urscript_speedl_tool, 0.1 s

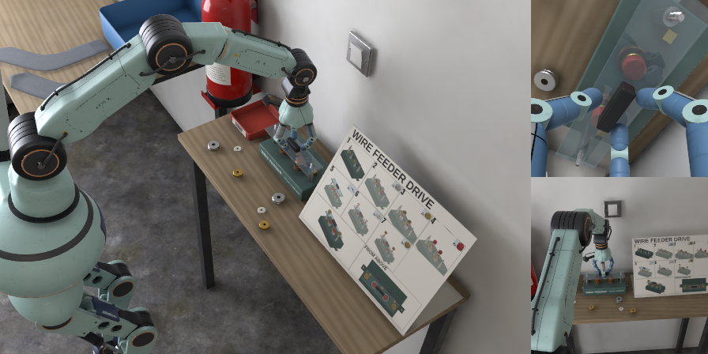R 88 1247 1285, 0 100 0, 84 0 53, 36, tips 0 -26 146, 22 13 147, -22 13 147. Base. Camera 1361, 0 73 68, 100 -1 0

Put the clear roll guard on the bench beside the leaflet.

speedl(in_tool([0.000, 0.000, 0.000, 0.00, 0.00, 0.00]), a=5)
rq_move(215)
set_thumb([0.000, 0.000, 0.000])
set_index([0.000, 0.000, 0.000])
set_middle([0.000, 0.000, 0.000])
set_base([0.000, 0.000, 0.00])
